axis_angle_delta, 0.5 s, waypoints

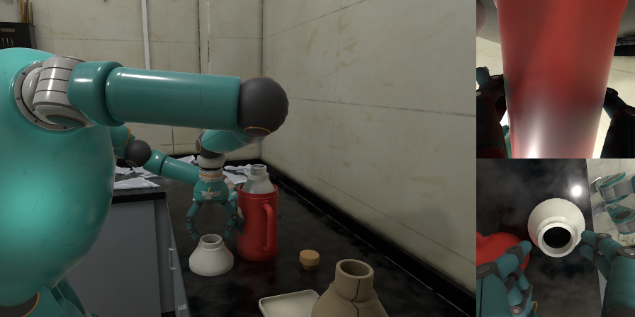R 345 -180 90, -1 1 -100, -85 52 1, 68, tips 0 -42 145, 12 42 146, -12 42 146. L 487 -194 97, -6 -98 -17, 100 -6 0, 103, tips 0 60 146, 12 -60 147, -12 -59 147. Base. Camera -47 -880 471, 55 81 -22, 83 -56 0

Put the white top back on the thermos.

right position: 0.0 0.0 -1.6; rotation: -0.78 0.62 0.10 0.2; gripper: 3.7; thumb: 0.0 1.7 -0.1; index: 0.0 -1.4 -0.1; middle: 0.0 -1.5 -0.1
left position: 0.0 0.0 0.0; rotation: 0.08 -1.00 0.04 0.1; gripper: 8.8; thumb: 0.0 -3.6 -0.1; index: 0.0 3.0 0.0; middle: 0.0 3.0 0.0
base: 0.0 0.0 0.0
